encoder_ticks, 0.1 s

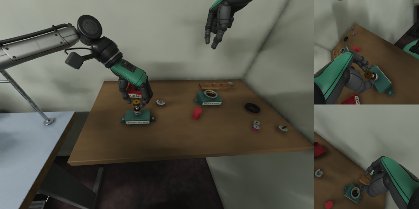R joints 106 53 -58 98 -108 97 -142, 566 -247 1119, 0 0 -100, 100 0 0, 15, tips 15 25 124, 15 68 125, 6 44 74, -10 40 66, -22 39 60. L joints 105 33 -84 89 120 -74 -52, 490 5 956, 1 1 -100, 29 96 1, 32, tips 15 -24 124, 24 -70 126, 7 -70 126, -10 -40 66, -21 -39 60. Torso joints 180. Base. Camera 179 -13 1229, 72 -13 -68, -15 -99 3
3258,2656,1390,3162,820,3155,432,15,15,25,124,15,68,125,6,44,74,-10,40,66,-22,39,60,3239,2420,1096,3065,3412,1205,1457,32,15,-24,124,24,-70,126,7,-70,126,-10,-40,66,-21,-39,60,180,0,0,2048

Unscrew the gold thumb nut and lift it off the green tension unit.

3256,2657,1389,3163,820,3153,432,16,15,25,124,15,68,125,6,44,75,-9,40,66,-21,39,59,3226,2299,1110,2892,3474,996,1146,32,15,-23,124,24,-70,126,7,-70,126,-10,-40,65,-21,-39,59,181,0,0,2048
